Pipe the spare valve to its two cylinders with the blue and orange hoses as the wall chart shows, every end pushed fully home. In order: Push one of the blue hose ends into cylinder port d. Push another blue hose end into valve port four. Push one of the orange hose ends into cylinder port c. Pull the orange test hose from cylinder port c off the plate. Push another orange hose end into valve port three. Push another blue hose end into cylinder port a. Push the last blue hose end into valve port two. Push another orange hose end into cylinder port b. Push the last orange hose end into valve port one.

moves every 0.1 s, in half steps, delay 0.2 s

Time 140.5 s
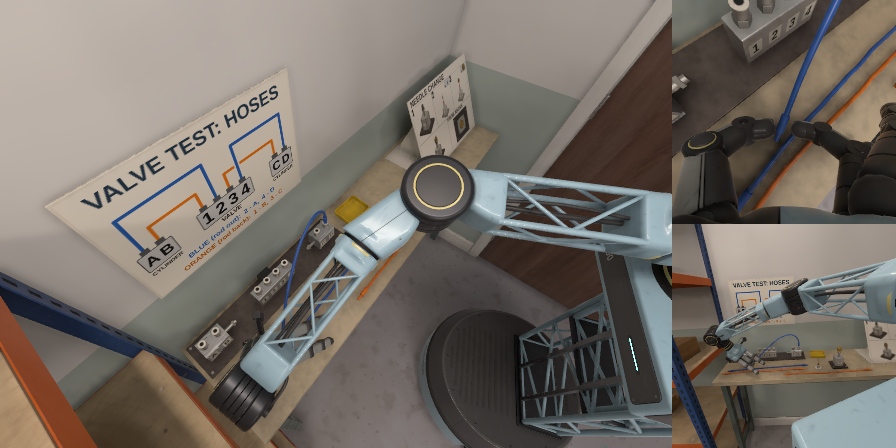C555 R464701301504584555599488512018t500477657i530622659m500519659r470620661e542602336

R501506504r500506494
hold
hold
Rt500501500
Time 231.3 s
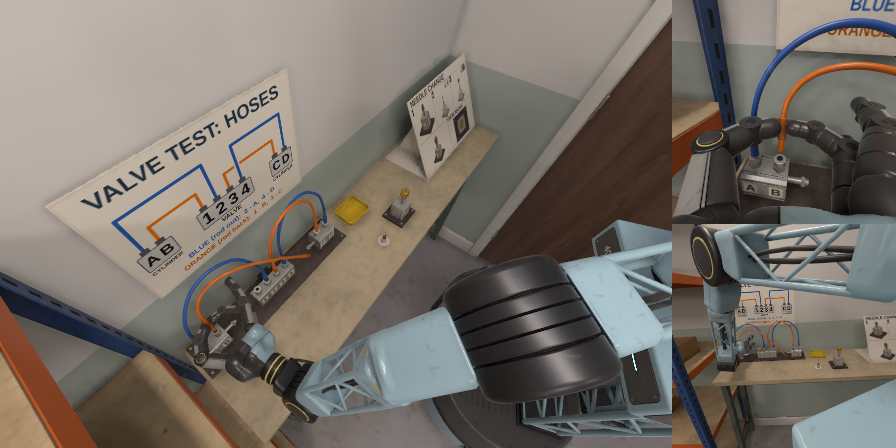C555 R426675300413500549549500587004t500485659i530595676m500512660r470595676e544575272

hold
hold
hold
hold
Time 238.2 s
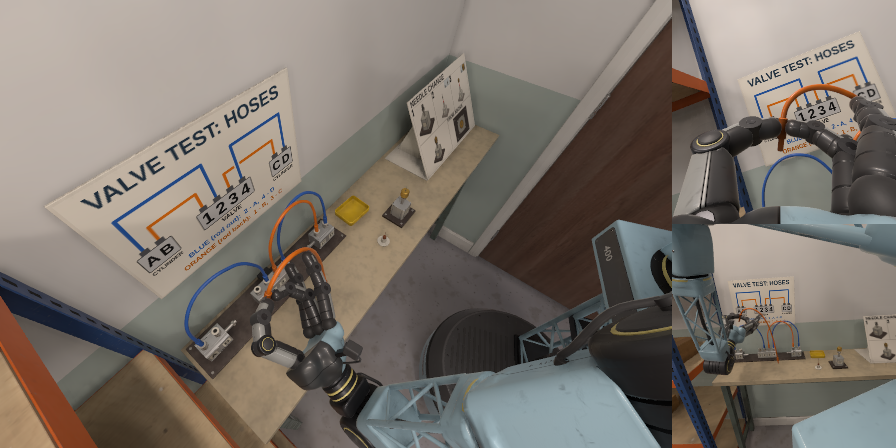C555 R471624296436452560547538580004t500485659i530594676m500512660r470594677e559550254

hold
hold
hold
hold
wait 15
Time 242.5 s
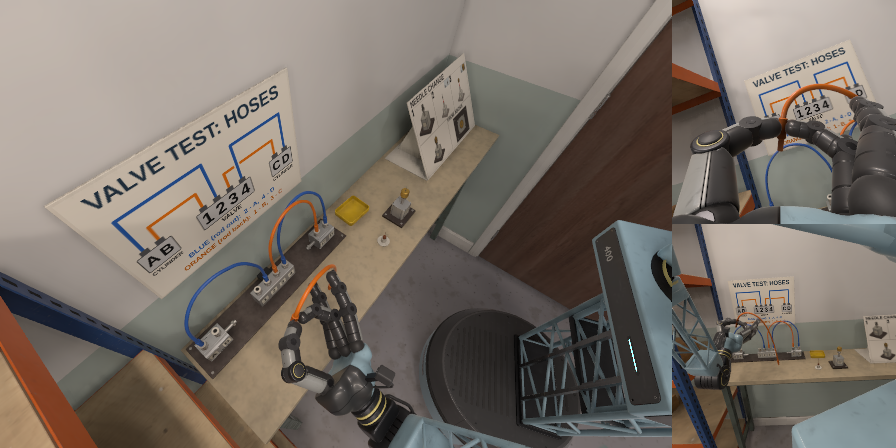C555 R484629287435452559546537581004t500485659i530594676m500512660r470594677e569554235

R442540505509500496500
R440534509510498493500
R438534511510496493500
R438534511508496491500
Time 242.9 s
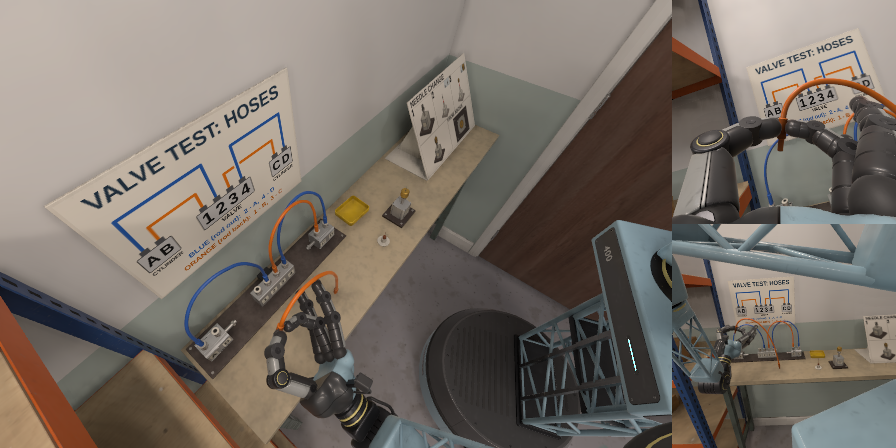C555 R474638287435450557548532582004t500485659i530594676m500512660r470594677e565565235

R438534511510496490500e482550509
R439532512510496490500
R438534511509496488500
R438534513508496487500
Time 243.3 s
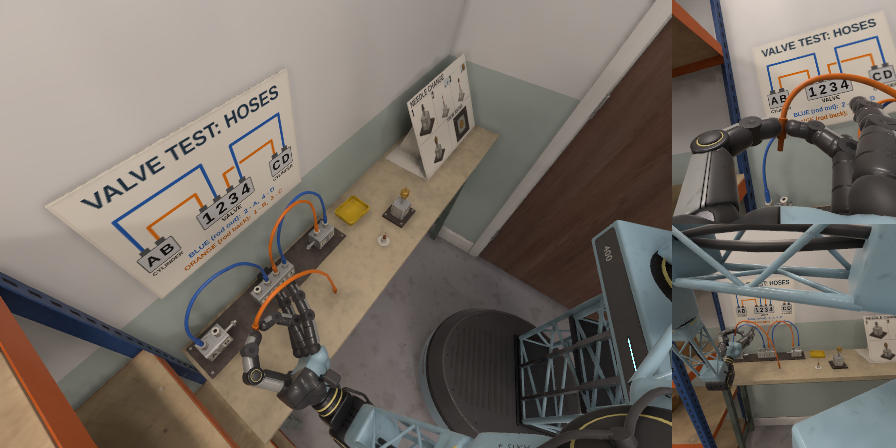C555 R462645289431450553547524585004t500485659i530594676m500512660r470594677e560575237

R442536515508494487500
R442536515507494485500
R443538514505494484500
R445538516504494482500
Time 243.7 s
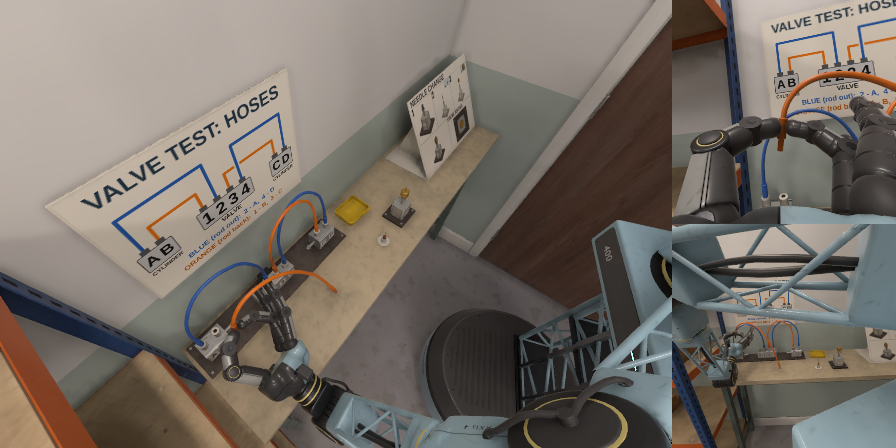C555 R451651291427452549547517587004t500485659i530594676m500512660r470594677e556584241

R447542519505494479500e487526517
R448542521503496480500
R451544521502496479500
R455546523498496477500
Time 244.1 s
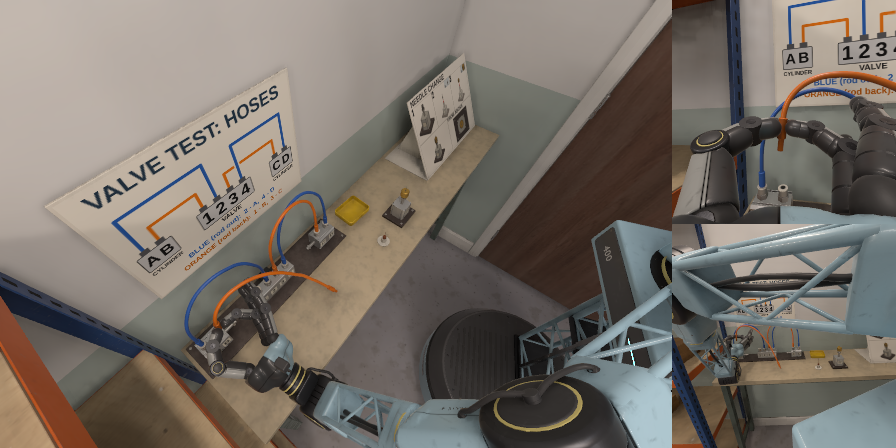C555 R438660295420460544546507589004t500485659i530594676m500512660r470594677e553590245

R459546522497494475500
R467542519496496478500
R473538517496496481500
R481528514494498485500
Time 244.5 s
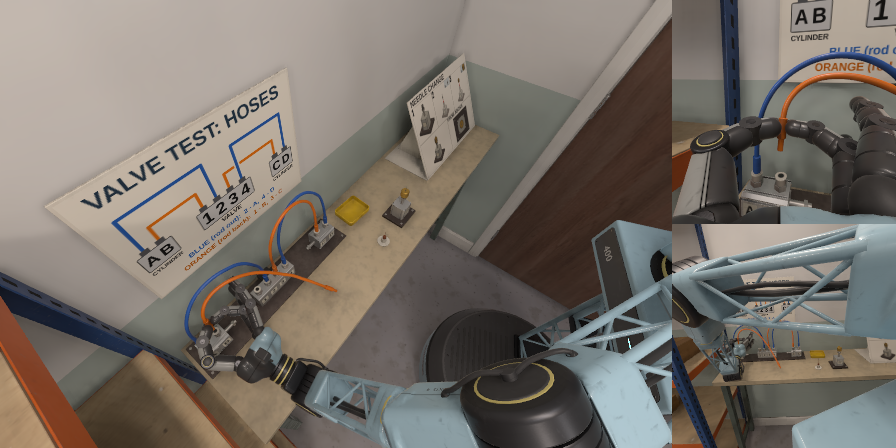C555 R430669298415470543544502590004t500485659i530594676m500512660r470594677e550593250

R488520511496498488500
R494510505497500492500
hold
hold
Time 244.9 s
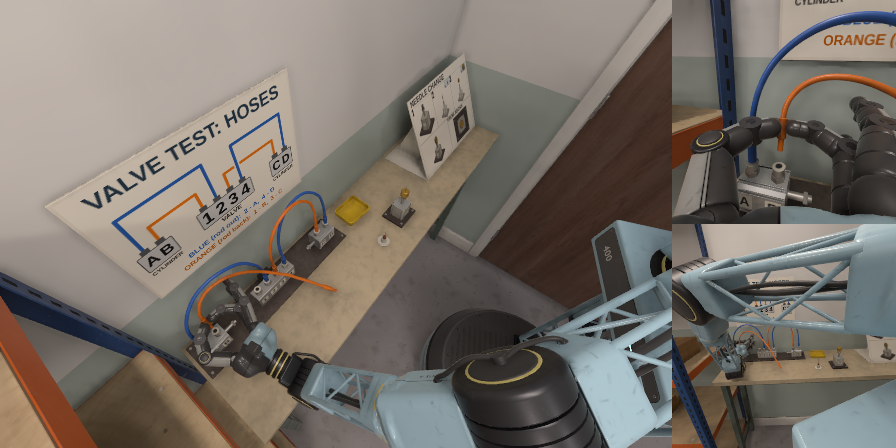C555 R425676301411481542543500590004t500485659i530594676m500512660r470594677e549593254

hold
hold
R500506500502500496500
R499514498504500492500
R497518500505500489500
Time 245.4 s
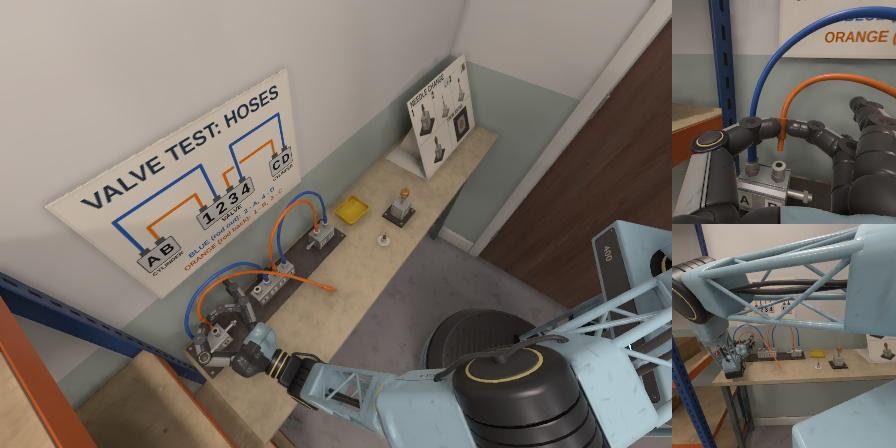C555 R425676301411482543543500590004t500485659i530594676m500512660r470594677e549593254

R497516500504500492500
R500514500e501514494
R500516500
R500514500
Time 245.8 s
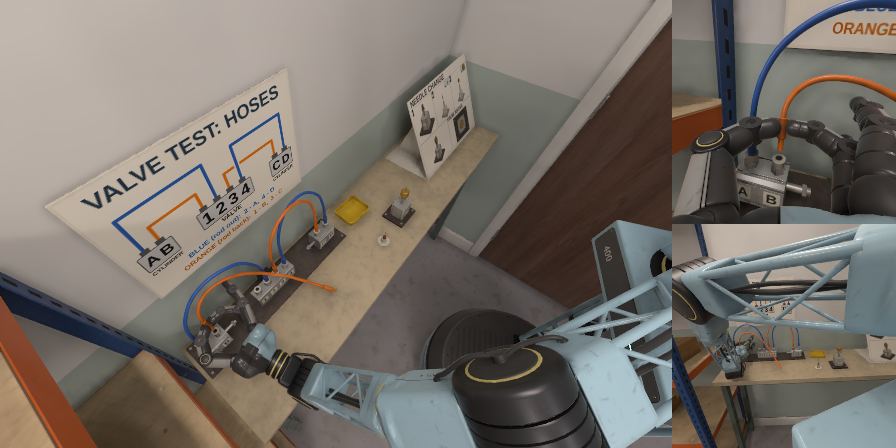C555 R424679301410486542543495590004t500485659i530594676m500512660r470594677e549593254

R500510500
R500510500500502497500
R500508500
hold
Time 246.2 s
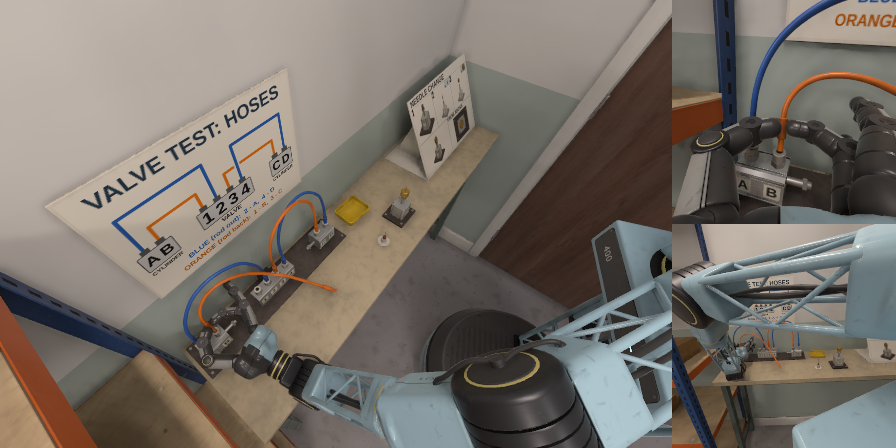C555 R425682301410486542543495590004t500485659i530594676m500512660r470594677e549595254

hold
R500500500
hold
hold
R504504499498500497500
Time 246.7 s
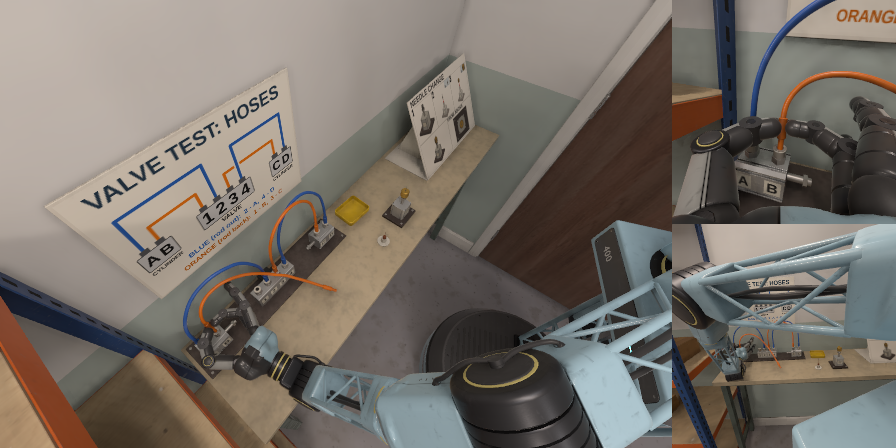C555 R425683301410487542543494590004t500485659i530594676m500512660r470594677e549595254

R508508497496500495500
R509510496497500492500
R509516496496500491500
R508520497496502491500
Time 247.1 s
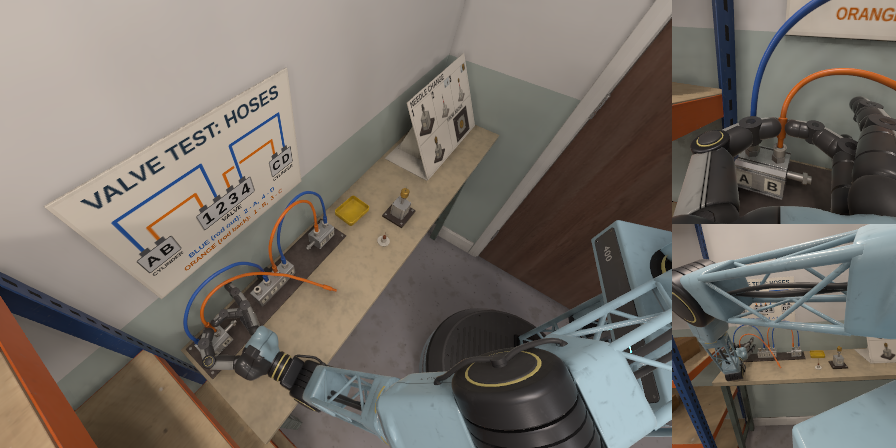C555 R426683301410489543543495590003t500484660i530594676m500511660r470594677e549594254

R504522499497502492500
R502526499
R502524499
hold
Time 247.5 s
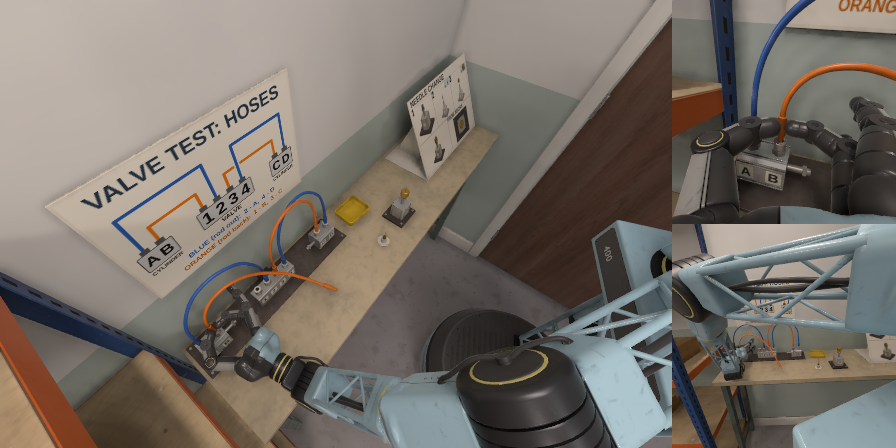C555 R426684300410493543544495590003t500484660i530594676m500511660r470594677e549592254

R498518501
R498516501
hold
hold
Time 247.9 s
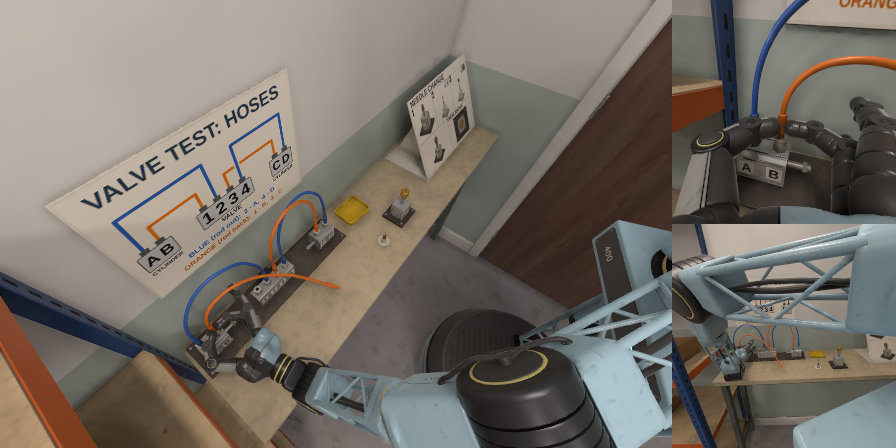C555 R427685300410494543544495590003t500484660i530594676m500511660r470594677e549592254

hold
hold
R498508501t500519486m500473481
R498500501t500509495m500487493
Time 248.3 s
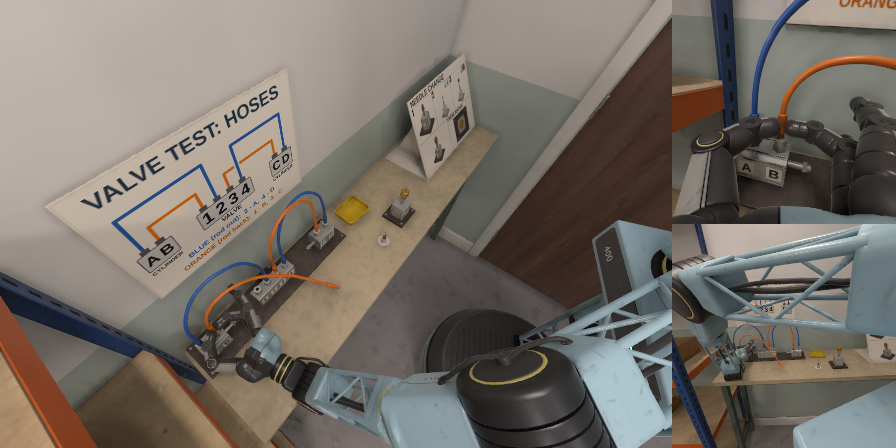C555 R427685300410494543544495590003t500484660i530594676m500511660r470594677e549592254

R498498501t500499500m500499500
R498496501499498498500m500501500
R497486502496494498500t500499500
R494474505493488498500t500498500m500502500
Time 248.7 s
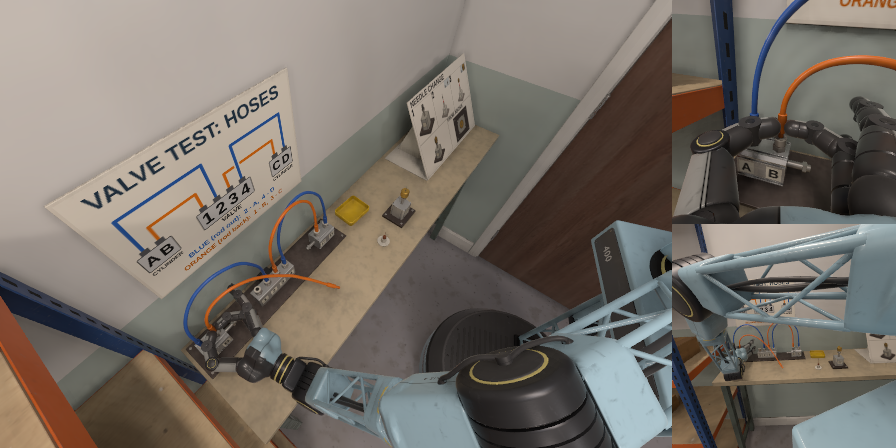C555 R427685300410495543544495590003t500484660i530594676m500510660r470594677e549591254

R492470506490486497500t500497500m500502500
R490476507490486497500t500494500i500506497m500505500r500506497
R494486505493490498500t500496499i500516491m500505500r500516491e501478504
Rt500499498i500517491m500503500r500520489
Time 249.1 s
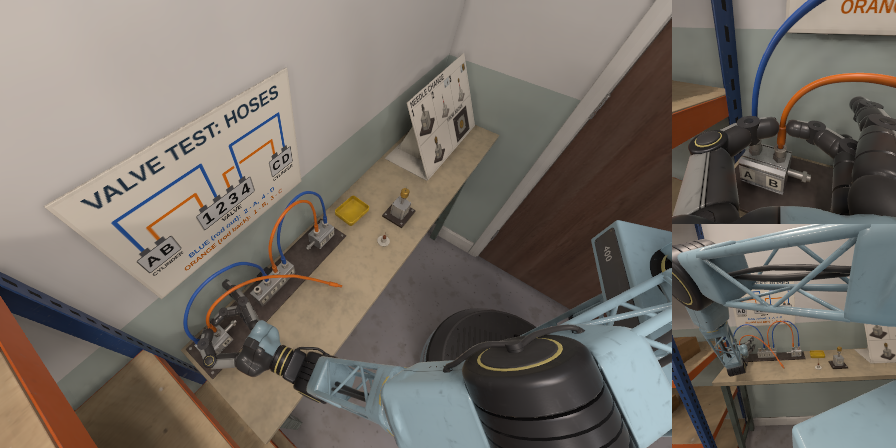C555 R426681300407498537537499593008t500481660i530594676m500513660r470594676e549585255

R500500500t500502498i500516490r500520488
Ri500514490r500515489
Ri500513490r500510492
hold
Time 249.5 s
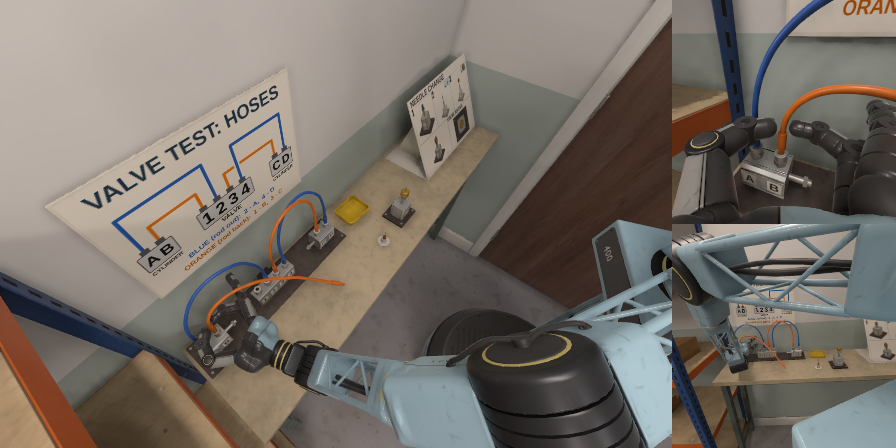C555 R425680301406500534534500594014t500479658i530613666m500517660r470616664e549582256

Rt500501500r500503497
Rt500502500i500502498m500498500r500501499
Rt500505500m500495500r500501499
Rm500495500
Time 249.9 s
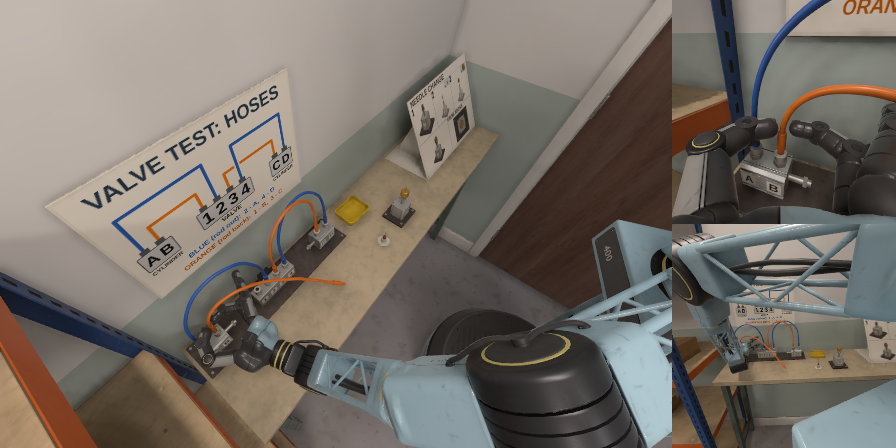C555 R425680301406500534534500594012t500481658i530624658m500517660r470623658e549582256

Rt500504500m500495500
Rt500504500m500495500
Rt500504499m500494499
Rt500501499m500497498
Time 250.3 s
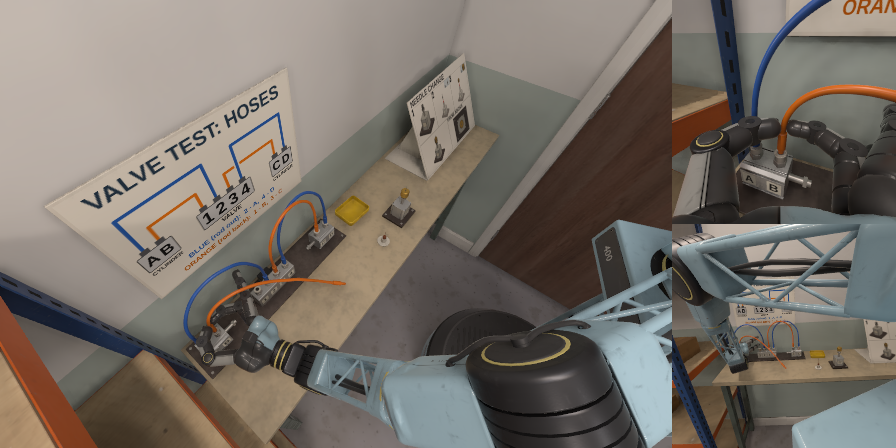C555 R425680301406500534534500594006t500484658i530624657m500513661r470625657e549582256

Rt500508495i500496503m500486492r500496503
Rt500512493i500493506m500481488r500493506
Rt500510494i500492506m500484490r500493506
Rt500509495i500492506m500486491r500492506
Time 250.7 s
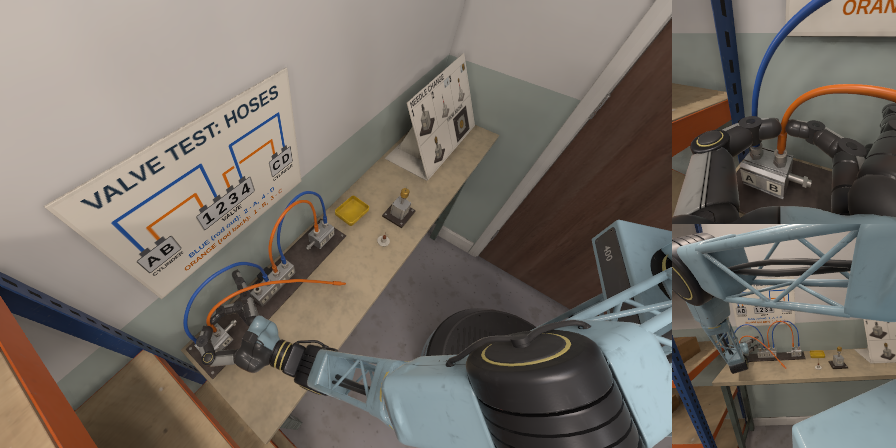C555 R425680301406500534534500594002t500485658i530622658m500511661r470622659e549582256

Ri500492506r500492506
Ri500492505r500492506
Ri500492505r500492505
Ri500492505m500486491r500492505
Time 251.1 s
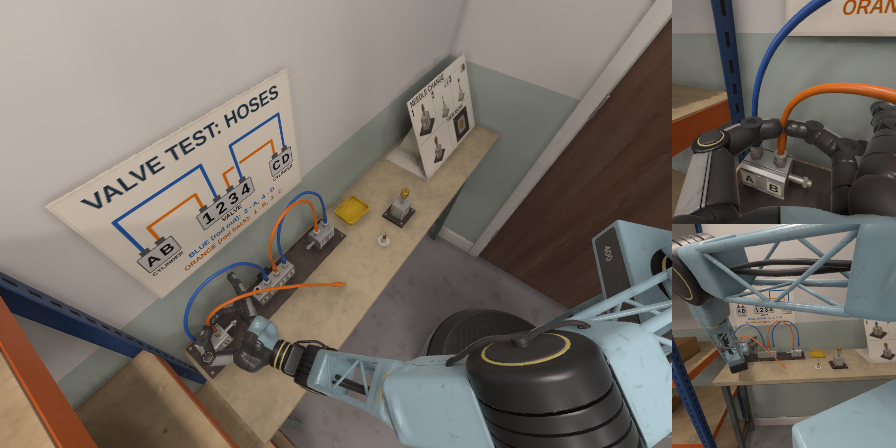C555 R425680301406500534534500594000t500486658i530613666m500510660r470613666e549582256

R500506500t500509495i500493504m500485491r500492505
R500512500i500493504m500484491r500492505
R501516502t500510494i500493504m500484490
R501520502t500512493i500494503m500481488r500497502
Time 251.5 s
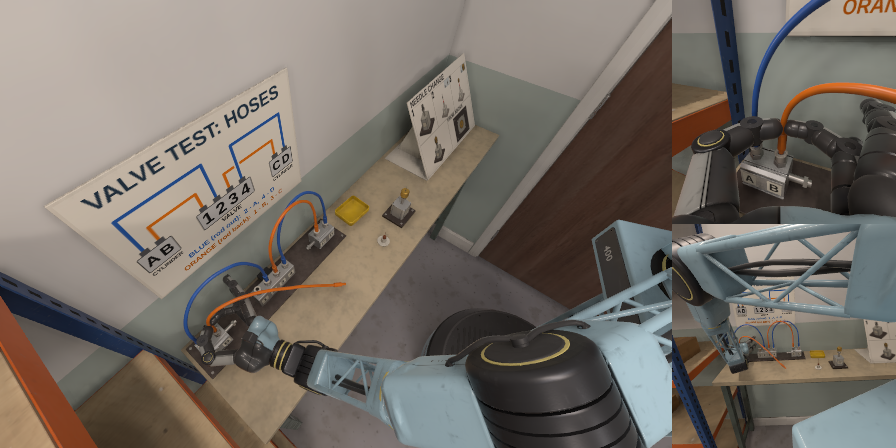C555 R425680301406500534534500594000t500486658i530604671m500510660r470604672e549583256

R501522502t500514492i500494503m500478486r500499500
R501524502t500515490m500476483
R501524502t500517489m500473481
R501522502t500518488m500472479r500498501
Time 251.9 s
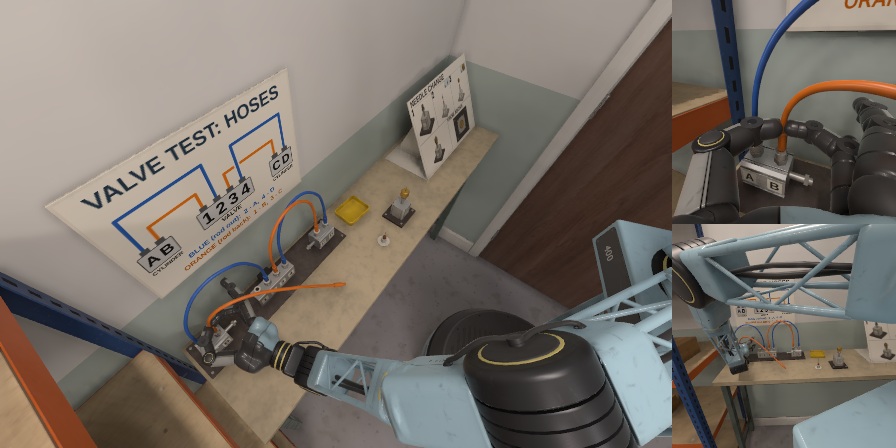C555 R425681301406499534534501594000t500486658i530597675m500510660r470600675e548584256

R501524502r500497501
hold
Rr500497501
hold
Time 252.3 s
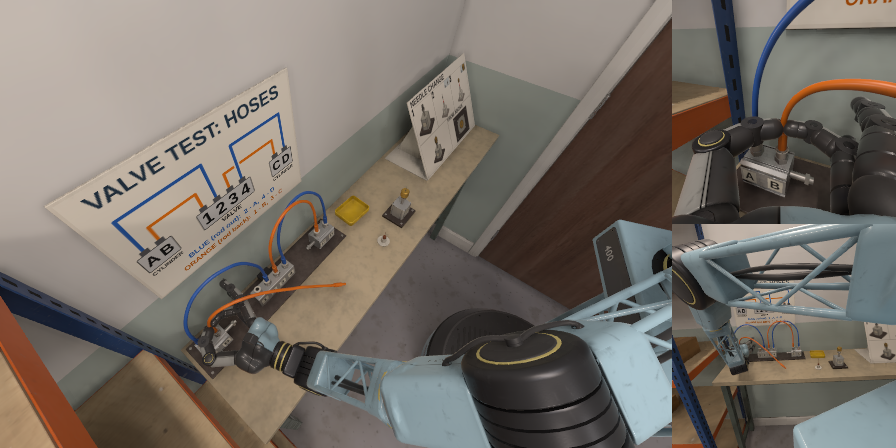C555 R425682300406499534534501594000t500487657i530595676m500509659r470596676e548585256

hold
R504516502t500515490i500503499m500476483r500503499
R504506502t500505495i500514493m500490492r500515492
R502502503t500495500i500525485m500506499r500517491
Rt500492501m500511500r500520488
R507504490503498498500t500492501i500515488m500511500r500515489
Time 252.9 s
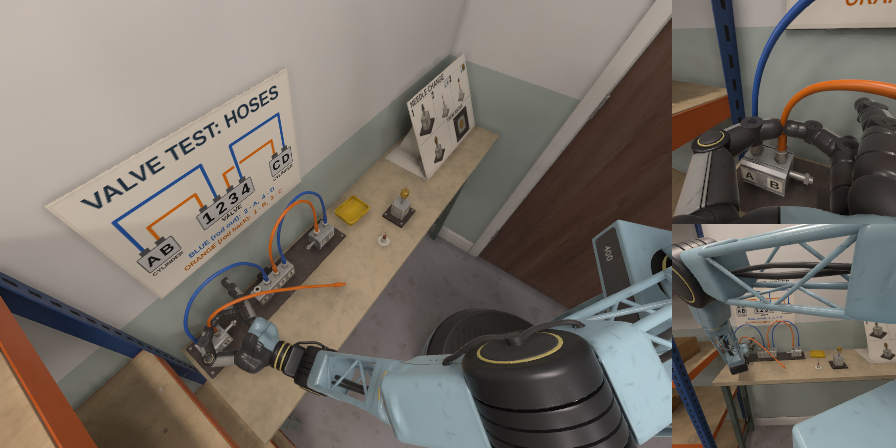C555 R425682301406500534534501594000t500486657i530603672m500509659r470603672e548584256

R515504474506492498500t500493501i500508493m500507501
R517506453509484496500t500497500m500502501r500505496
R512516442514478489500r500505496e513502471
R509522434518476484500t500501500r500505496e515498469
